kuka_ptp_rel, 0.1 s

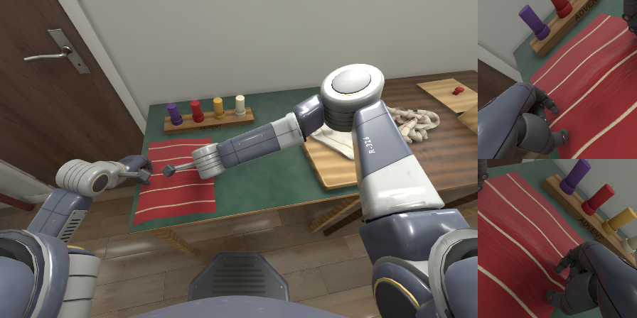R joints -5 93 -115 92 52 -64 98, 435 113 15, -1 0 -100, 96 28 -1, 14, tips 15 32 125, 15 79 125, 6 44 74, -10 40 66, -21 39 60. L joints 100 50 -97 121 39 -70 20, 401 314 15, 0 0 -100, -100 -1 0, 12, tips 16 -34 125, 15 -79 125, 7 -44 74, -10 -40 66, -21 -39 59. Torso joints 467. Base. Head 0 55. Camera 104 1 557, 57 0 -82, 0 -100 0

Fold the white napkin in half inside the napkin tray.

R: PTP_REL {A1 -0.05, A2 -0.07, A3 -0.09, A4 0.13, A5 -0.44, A6 -0.13, A7 0.37}
R: GRIP(10.3)
R: SET_thumb({thumb_x -0.1, thumb_y 1.3, thumb_z 0.1})
L: PTP_REL {A1 0.31, A2 -0.11, A3 -0.26, A4 0.00, A5 -0.03, A6 0.52, A7 -0.35}
L: GRIP(8.2)
L: SET_thumb({thumb_x -0.4, thumb_y -1.4, thumb_z 0.1})
